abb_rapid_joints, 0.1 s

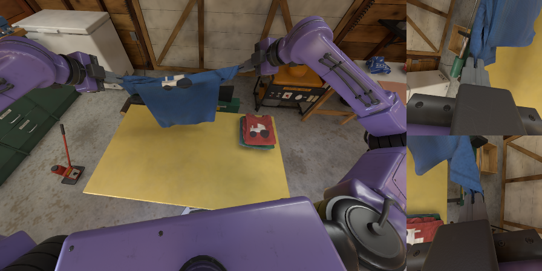R joints 85 67 118 112 -73 -78 -31, 574 -226 388, 64 37 -67, 72 1 69, 4. L joints 120 71 78 113 -69 -64 -35, 572 230 387, 65 -37 -66, -72 -1 -70, 4. Torso joints 780. Base. Head -8 58. Camera 119 -10 682, 53 -7 -85, -14 -99 0
T_ROB_R: MoveAbsJ [84.7,67.5,118.4,112.4,-72.8,-78.5,-31.0], vmax, fine, tool0;
T_ROB_R: g_MoveTo 3.5;
T_ROB_L: MoveAbsJ [120.3,70.8,77.9,113.4,-69.1,-63.6,-35.4], vmax, fine, tool0;
T_ROB_L: g_MoveTo 3.6;
Set_torso [780.4];
Set_base [0.0,0.0,0.0];
Set_head [-7.9,57.9];

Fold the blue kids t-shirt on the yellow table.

T_ROB_R: MoveAbsJ [80.3,65.0,119.0,109.0,-81.0,-71.6,-35.6], vmax, fine, tool0;
T_ROB_R: g_MoveTo 5.1;
T_ROB_L: MoveAbsJ [115.2,67.8,78.4,109.0,-75.8,-56.0,-39.1], vmax, fine, tool0;
T_ROB_L: g_MoveTo 5.7;
